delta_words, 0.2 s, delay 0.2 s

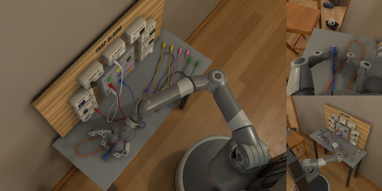R -127 1451 308, -58 54 -61, -78 -14 61, 18, tips 0 -22 158, 30 124 157, 0 19 160, -30 124 157. Base. Camera 1490, 2 92 38, 100 -3 0

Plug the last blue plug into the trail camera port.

R left 15 down 23 near 17 tipaway 0 open 1t500500500i500500500m500500500r500500500 B500500500
